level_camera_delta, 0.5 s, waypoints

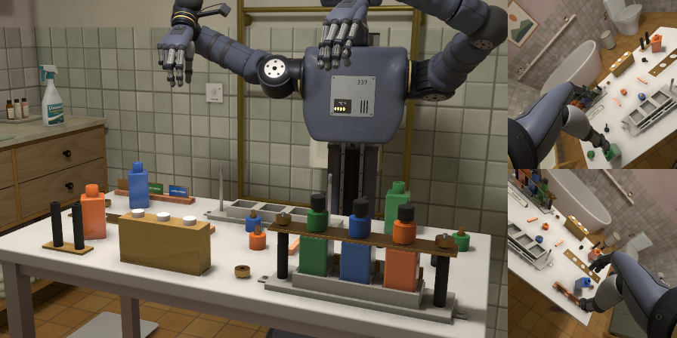R -177 120 1428, 0 100 0, -25 0 -97, 63, tips 15 7 124, 24 83 125, 6 87 125, -10 41 66, -22 39 59. L 170 64 1199, -1 100 0, 54 0 84, 96, tips 15 12 123, 21 -106 124, 4 -106 125, -13 -107 122, -28 -104 102. Base. Camera 1277, 0 24 97, 100 0 0

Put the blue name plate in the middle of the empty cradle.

R495606485500508500464t500520500i500484500m500481500r500500500l500500501 Lt500500500
